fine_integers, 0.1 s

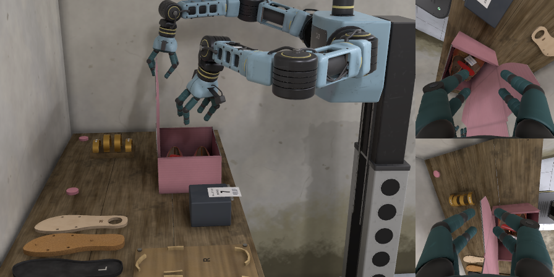R 606 -307 311, 17 -5 -98, -98 8 -18, 30, tips 19 -23 131, 19 23 131, -19 22 131, -19 -23 131. L 482 102 273, 27 -33 -90, 81 58 3, 52, tips 18 34 132, 19 -34 131, -19 -34 131, -19 34 131. Base. Camera 458 1461 677, -1 -94 -33, -100 1 0
60577,-30735,31073,-20594,22343,-2367,3046,1865,-2334,13079,1857,2331,13092,-1857,2245,13091,-1857,-2259,13108,48221,10221,27270,12557,24199,-2385,5170,1841,3415,13151,1857,-3375,13091,-1857,-3409,13100,-1857,3368,13085,0,0,0

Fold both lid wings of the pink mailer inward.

60639,-30717,31079,-20595,22346,-2375,3077,1865,-2298,13080,1857,2378,13111,-1857,2238,13071,-1857,-2215,13102,53958,14736,28919,14487,21539,-3002,5160,1842,3399,13081,1857,-3368,13086,-1857,-3375,13097,-1857,3447,13110,-4,-8,2
